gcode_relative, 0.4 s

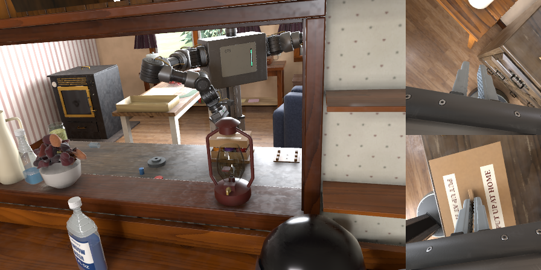R 446 -213 135, 26 34 -91, 80 -60 1, 5. L 526 344 171, 43 -3 -90, -7 -100 0, 16. Camera 1903 -793 753, -89 27 -37, 33 94 -10

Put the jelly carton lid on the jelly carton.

T1 G91 G1 X0.5 Y-0.3 Z-9.1 A0.0 B0.7 C-0.5 S0.0
